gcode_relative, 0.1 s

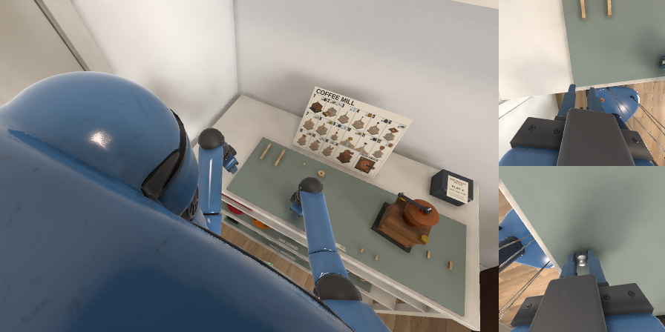R 457 114 27, 0 0 -100, 100 2 0, 24. L 366 405 172, 26 -2 -97, -8 -100 0, 25. Base. Camera 82 47 882, 40 37 -84, 67 -74 0

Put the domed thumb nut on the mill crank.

T1 G91 G1 X0.0 Y0.0 Z4.0 A0.0 B0.0 C0.0 S18.7
